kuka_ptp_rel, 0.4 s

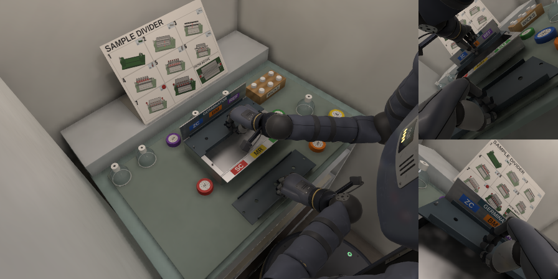R joints -3 12 -23 109 -37 -67 56, 501 -219 98, 30 -19 -94, 85 -39 35, 3, tips 15 37 124, 24 55 126, 7 56 126, -10 43 56, -21 38 54. L joints 35 11 -116 105 -27 -83 97, 275 -91 32, 26 -12 -96, -86 41 -29, 3, tips 15 -37 125, 24 -54 126, 7 -55 126, -10 -40 66, -22 -39 59. Torso joints 832. Base. Camera 294 348 836, 29 -53 -80, -91 -40 -6

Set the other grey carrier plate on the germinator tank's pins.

R: PTP_REL {A1 0.99, A2 4.33, A3 5.97, A4 8.69, A5 9.18, A6 -7.01, A7 -6.72}
R: GRIP(16.8)
R: SET_thumb({thumb_x -0.1, thumb_y -4.6, thumb_z 0.8})
R: SET_index({index_x -1.0, index_y 6.5, index_z 0.1})
R: SET_middle({middle_x -1.0, middle_y 6.1, middle_z -0.2})
R: SET_ring({ring_x 0.2, ring_y -3.9, ring_z 6.3})
R: SET_little({little_x -1.2, little_y 0.5, little_z 3.7})
L: PTP_REL {A1 -0.11, A2 -0.17, A3 0.06, A4 -0.42, A5 0.03, A6 0.20, A7 0.04}
L: GRIP(0.0)
L: SET_thumb({thumb_x 3.8, thumb_y -26.5, thumb_z -13.3})
L: SET_index({index_x -3.3, index_y 13.1, index_z -6.4})
L: SET_middle({middle_x -0.8, middle_y 11.6, middle_z -7.3})
L: SET_ring({ring_x 0.1, ring_y 0.1, ring_z -3.3})
L: SET_little({little_x 0.7, little_y -0.1, little_z -3.5})
